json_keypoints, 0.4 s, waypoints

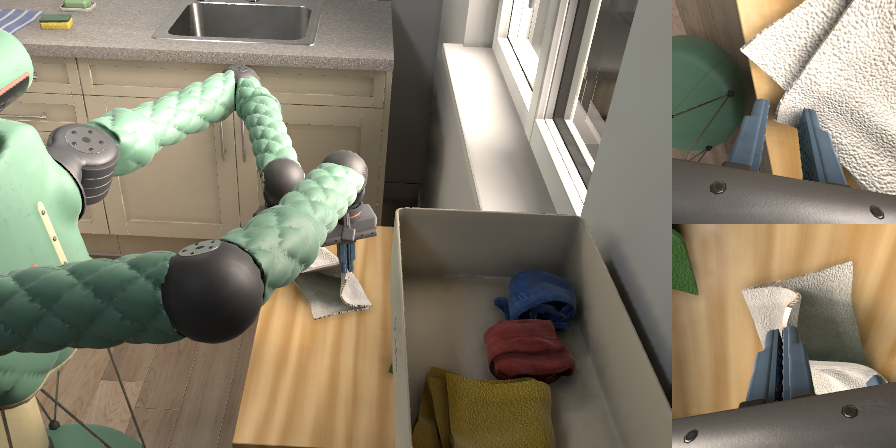R 619 295 102, 5 4 -100, -83 -55 -7, 2. L 449 359 19, -6 -2 -100, 99 -10 -6, 26. Camera 897 -750 933, -23 79 -56, 96 29 3
{"right": {"points": [612.2, 290.8, 221.5, 627.9, 301.4, 102.5, 609.6, 289.1, 101.0]}, "left": {"points": [456.6, 361.4, 139.1, 471.8, 357.0, 18.0, 426.5, 361.7, 20.7]}}

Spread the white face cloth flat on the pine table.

{"right": {"points": [612.2, 290.6, 221.7, 628.1, 301.3, 102.7, 609.3, 288.8, 101.2]}, "left": {"points": [458.7, 360.3, 134.9, 470.1, 356.7, 14.0, 432.7, 360.6, 16.3]}}
